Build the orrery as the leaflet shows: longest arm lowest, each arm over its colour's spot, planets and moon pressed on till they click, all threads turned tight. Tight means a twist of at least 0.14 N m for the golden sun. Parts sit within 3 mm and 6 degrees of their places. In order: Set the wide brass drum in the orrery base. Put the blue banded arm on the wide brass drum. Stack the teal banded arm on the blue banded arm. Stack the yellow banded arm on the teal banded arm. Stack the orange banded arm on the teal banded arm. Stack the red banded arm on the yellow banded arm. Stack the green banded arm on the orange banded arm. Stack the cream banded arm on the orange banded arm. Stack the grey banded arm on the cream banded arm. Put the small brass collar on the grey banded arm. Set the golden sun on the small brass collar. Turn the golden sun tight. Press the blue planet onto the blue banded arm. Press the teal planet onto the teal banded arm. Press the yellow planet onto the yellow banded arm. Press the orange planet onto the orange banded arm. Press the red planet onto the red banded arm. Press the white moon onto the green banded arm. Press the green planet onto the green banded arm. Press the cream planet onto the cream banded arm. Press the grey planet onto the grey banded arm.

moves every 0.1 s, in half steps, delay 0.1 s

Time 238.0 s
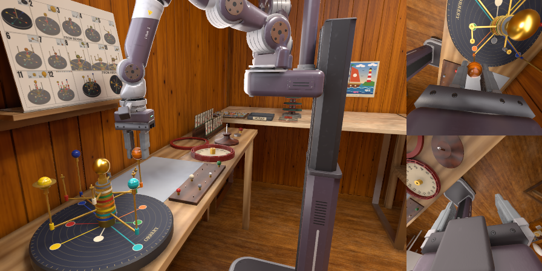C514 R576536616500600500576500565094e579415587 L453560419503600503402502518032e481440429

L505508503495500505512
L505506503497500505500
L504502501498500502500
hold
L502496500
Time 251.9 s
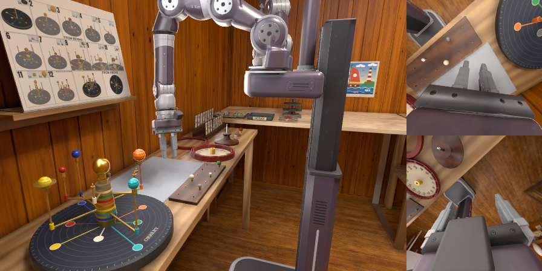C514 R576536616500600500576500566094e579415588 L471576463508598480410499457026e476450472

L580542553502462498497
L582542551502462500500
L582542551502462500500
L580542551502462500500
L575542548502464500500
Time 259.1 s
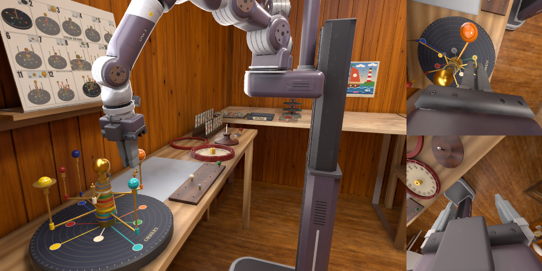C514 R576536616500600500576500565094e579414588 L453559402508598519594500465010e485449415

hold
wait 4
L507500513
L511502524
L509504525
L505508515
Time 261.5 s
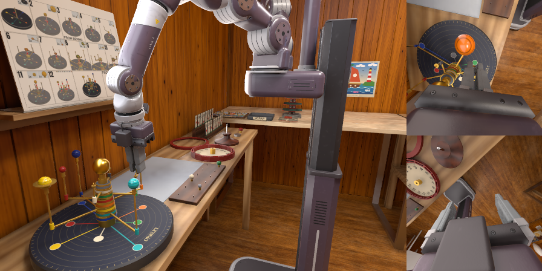C514 R576536616500600500576500565094e579415588 L455564407504598518594503465010e485449416

L496488499504500491500
L498488498503500493500
L498486500501500496500
L500490500
hold
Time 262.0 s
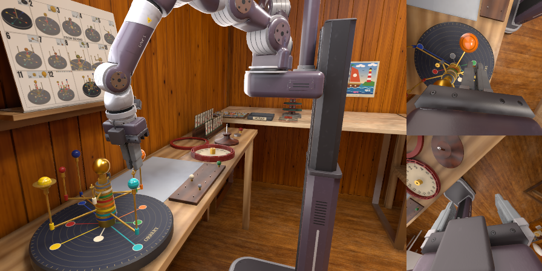C514 R576536616500600500576500565094e579414588 L454562407511597521594497465010e484451417

L502492500
hold
hold
L504498501499500504500
L506504501497500507512
L506504501497500505500
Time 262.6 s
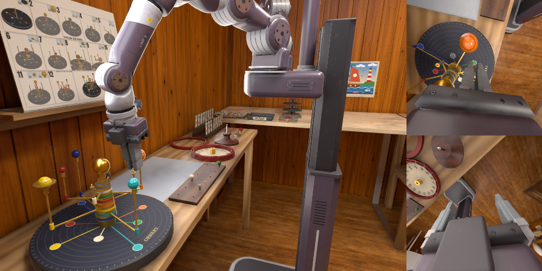C514 R576536616500600500576500565094e579414588 L454563407509597520594498465012e484450417

hold
hold
L502496502
L502478502
L505458503500500502500
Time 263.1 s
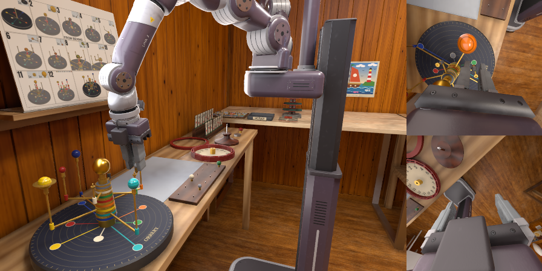C514 R576536616500600500576500565094e579414588 L454562407508598519594499465022e484450417

L513446514
L524446528
L537464543498498500500
L550488557496496501500
L561504569496496501500
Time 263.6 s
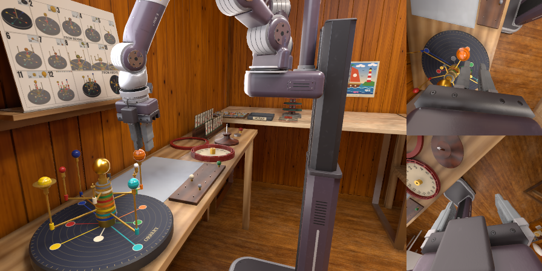C514 R576536616500600501576500565094e579414588 L460551414506598518594500466022e488437421

L566514576496496501500
L568518582498496500500
L568520582498496500500
L565522581496496501500
L563524581496496501500
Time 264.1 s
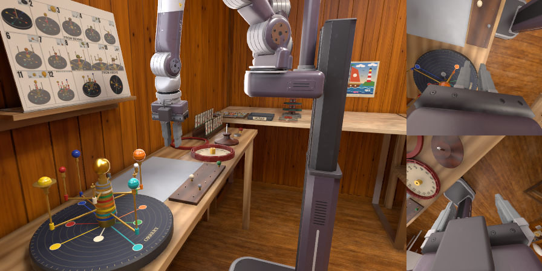C514 R576536616500600501576500565094e579414588 L478556436504599514595500470022e489431432

L562526583496496501500
L558530584496496501503
L554534587496496501500
L550536588498496502500
L544540587498496502500
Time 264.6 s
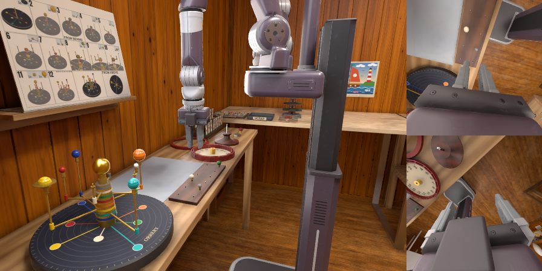C514 R576536616500600500576500565094e579414588 L494565459504600508596499474025e498437452

L540542588498496502500
L539542590500496502500
L537544591500496502503
L535544591500496502500
L533546593500496500500
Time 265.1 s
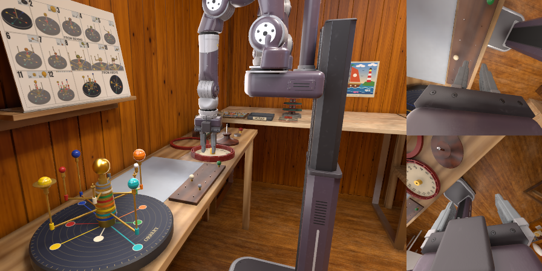C514 R576536616500600500576500565094e579414588 L505577482502600504597499477028e511449473

L531548594500496500500
L531548594500496502500
L529548592500496502500
L528544586500496500503
L522536571
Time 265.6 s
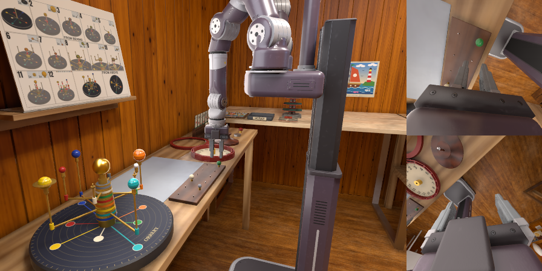C514 R576536616500600500576500565094e579414588 L514590506500600500598500481028e518462496

L517526552502498500500
L508512529
hold
hold
hold
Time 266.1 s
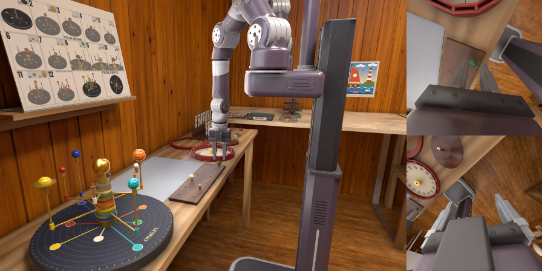C514 R576536616500600500576500565094e579414588 L517595514500600500598500482031e521468507

L500500500
hold
hold
hold
hold
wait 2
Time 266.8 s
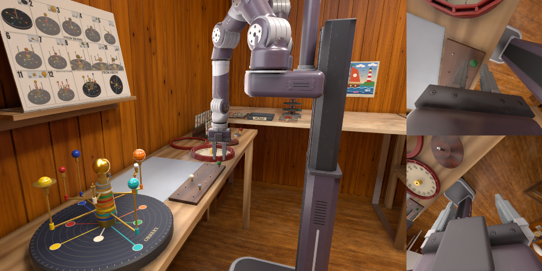C514 R576536616500600500576500565094e579414588 L517595515500600500598500482031e521468507

L498498498
hold
hold
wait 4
L502514498
L502530498
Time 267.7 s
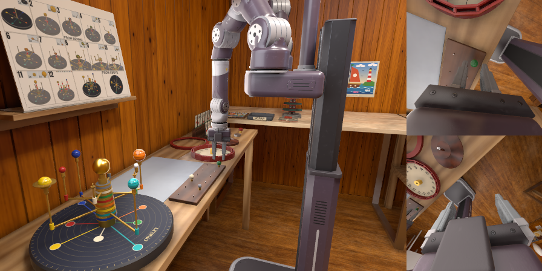C514 R576536616500600500576500565094e579414588 L516595515500600500598500482031e520468507

L501536496
L499532496
L500520498
L500508498
hold
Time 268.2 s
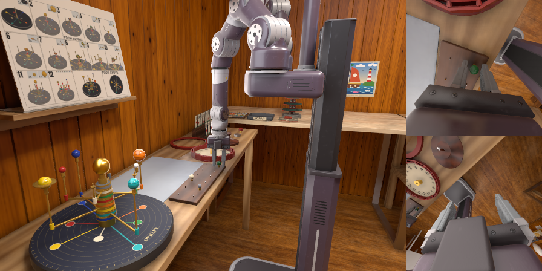C514 R576536616500600500576500565094e579414588 L516603515501600500598499482031e520476507

hold
hold
L500498500500500500469
hold
L502500498
hold
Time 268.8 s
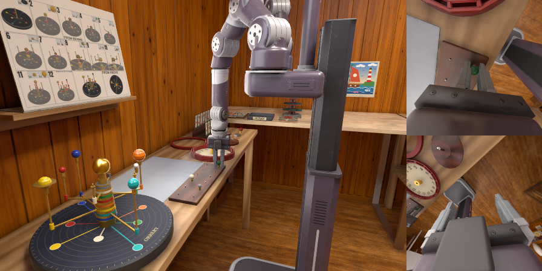C514 R576536616500600500576500565094e579414588 L516603515501600500598499482018e520476507

hold
hold
hold
hold
L500500498
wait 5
L500500500
L500490500
L500476498502500502500
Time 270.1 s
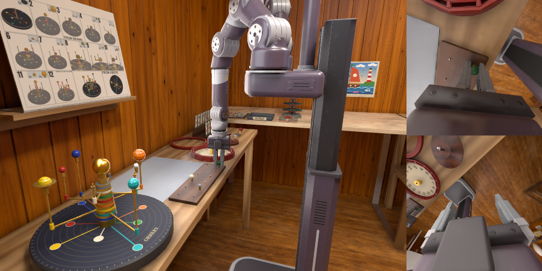C514 R576536616500600500576500565094e579414588 L516603515501600500598499482018e520476507

L496468482
L488468462
L481464438
L474458420
L477464427
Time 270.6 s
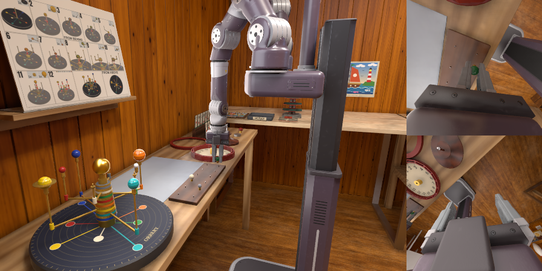C514 R576536616500600500576500565094e579414588 L514595508500600501598500482018e519469499

L485476448
L489482464
L489482467498500500500
L489482467e484482483
Re498498502 L489482464e475480489
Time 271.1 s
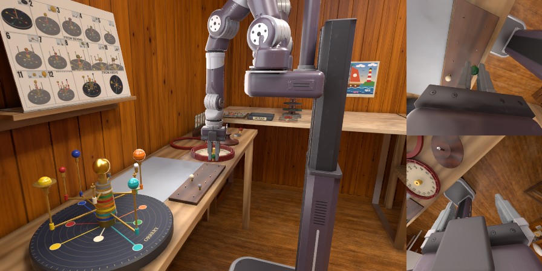C514 R576536616500600500576500565094e579415588 L509588494500600501598500482018e516461487

Re500500498 L482472442e462470473
L476460419
Re500500498 L469454406e438452443
L468454402e479456427
L454456391
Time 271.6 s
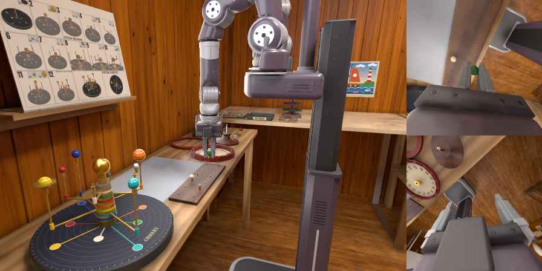C514 R576536616500600500576500565094e579415587 L505579479501600503598499482018e510452475

L459460398
L453458408
L453462408
L451466408496500501500
L447468409
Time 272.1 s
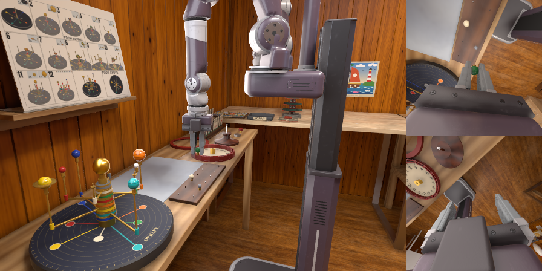C514 R576536616500600500576500565094e579415587 L493568453500600502598501482018e500441452

L443470410
Re500500498 L441472410e475480438
L437476411e505490452
Re499500496 L434478413e516502460
L432476416
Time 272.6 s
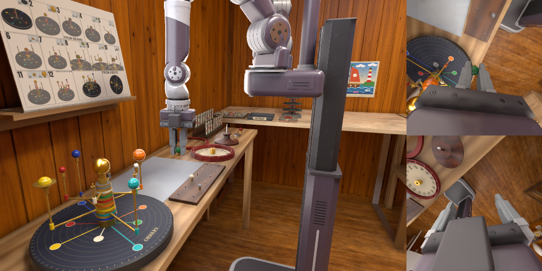C514 R576536616500600500576500565094e579415587 L478561428499600498598501482018e490435434

L432476414506498499500e516516460
Re498500502 L426486409e532540465
L432484414e532544469
L425478409e523546461
L413484391e516560450
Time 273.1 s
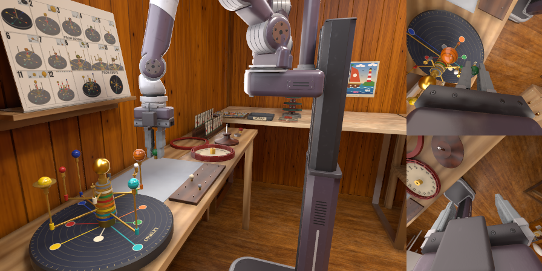C514 R576536615500600501576500565094e579414588 L466557413500600494598499482018e488434427

L407498382e513574442
L404512377e508586439
L401516375e508590437
Le508590437
Le508590437
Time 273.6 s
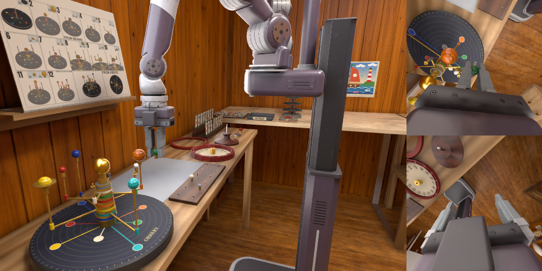C514 R576536616500600500576500565094e579414588 L466557413500600494598499482018e488434427

Le508590437
L502498500500500500500
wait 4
L502478500496500503500
L502456498493500504500
L502438498488500502500
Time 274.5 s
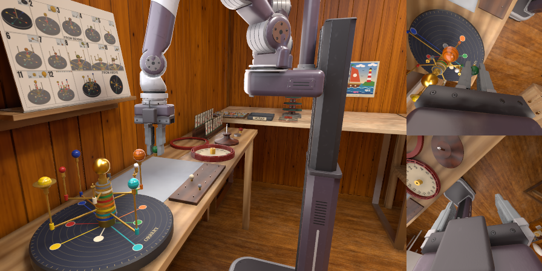C514 R576536616500600500576500565094e579414588 L466554413498600492598500482018e489433428

L502430498486500501500
L502436498486500503500
L502450498490500502500
L502472498
hold
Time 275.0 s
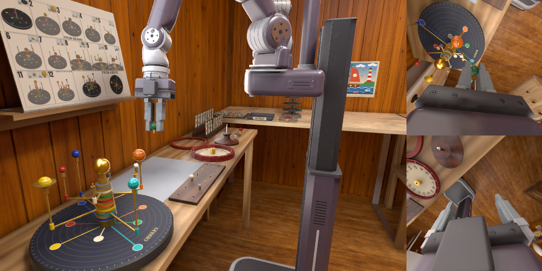C514 R576536616500600500576500565094e579414588 L466539413496598482598501482018e497421435

L500500498
L500500498498500500500
hold
hold
L474496485496500511500
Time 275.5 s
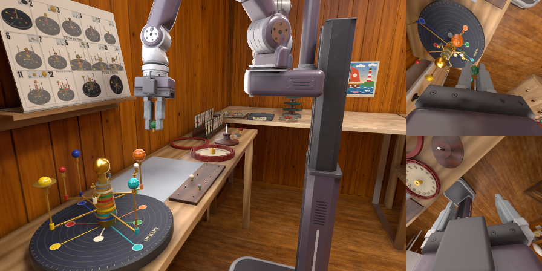C514 R576536616500600500576500565094e579414588 L466539412496598481598500482018e497420435

L447494470492502522500
L438494468493502524500
L437492472495502526500
L439492482499504525500
L445492489503506524500
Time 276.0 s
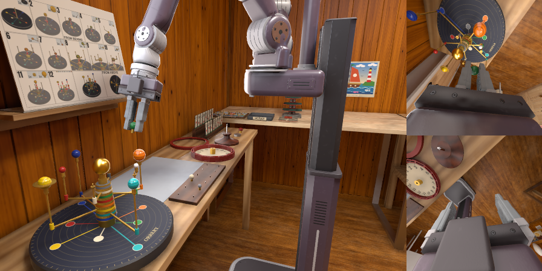C514 R576536616500600500576500565094e579414588 L452538406478595477596517480018e497423434

L450492494506506521500
L455494499507506517500
L460496504509506514500
L466498505511506512500
L471500508512506510500
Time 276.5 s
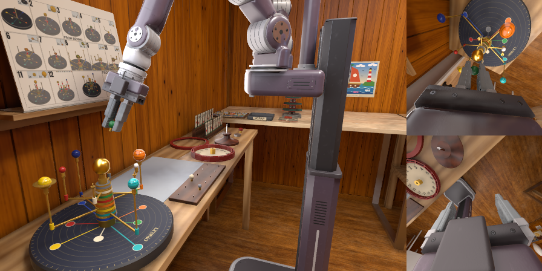C514 R576536616500600500576500565094e579414588 L439537406462591484591534477018e494424430

L480502510515508505500
L488502511516508501500
L498506511516506497500
L506508509513504493500
L514510507512504489500
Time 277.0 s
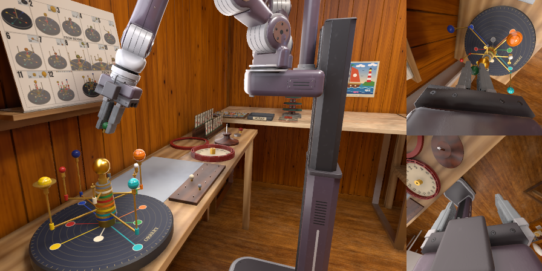C514 R576536616500600500576500565094e579414588 L435538409460592499589539476018e491426426

L521512502511504485500
L526514497509502482500
L531514492506500480500
L538514486504498479500
L542514477499498476500
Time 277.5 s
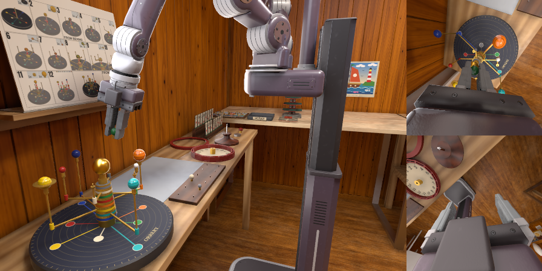C514 R576536616500600500576500565094e579414588 L442542408475597508594526478018e490429423

L545514470497496474500
L547510462491494473500
L548508456486494472500
L532504469490496482500
L514500487
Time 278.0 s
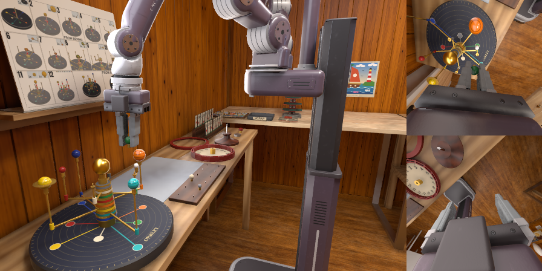C514 R576536616500600500576500565094e579414588 L454546399498600501598502481018e490432420

L504498499498498498500
hold
L500498502500500500500
hold
L502510500
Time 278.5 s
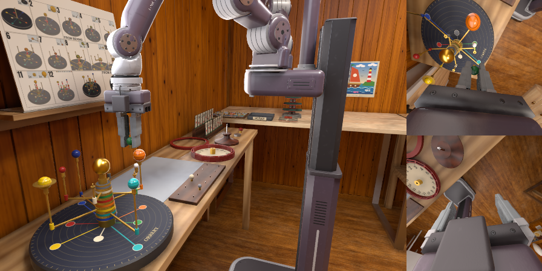C514 R576536616500600500576500565094e579414588 L454546398500600500598500482018e490432420

L502522502
L500538502
L500550502
L502550500
L502538500
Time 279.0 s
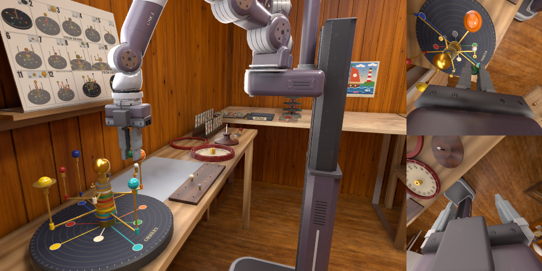C514 R576536616500600500576500565094e579414588 L454555398501600500598500482018e487438418

L502520500
L502506502
hold
hold
hold
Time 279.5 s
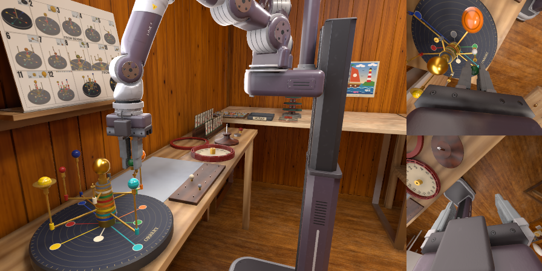C514 R576536616500600500576500565094e579414588 L454559398500600500598500482018e485442417

hold
hold
L504498501
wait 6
L502502508
L503508514
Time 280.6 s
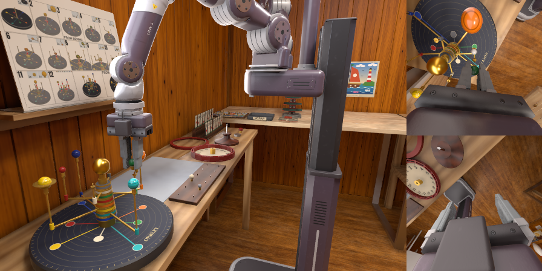C514 R576536616500600500576500565094e579414588 L454559399500600500598500482018e485442417

L502510512
L503508505
L502508502
L502510500
L502510500501500506500
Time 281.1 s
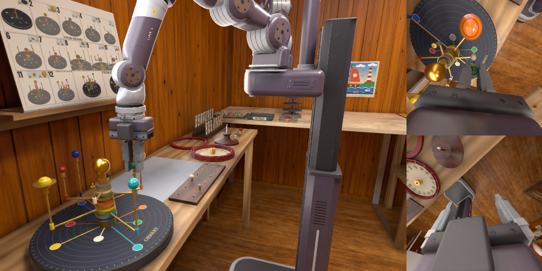C514 R576536616500600500576500565094e579414588 L455562401500600500598500482018e484444418

L506510499500500510500
L506510499500500508500
L504512499499500504500
L502514502
L502516502500500500500
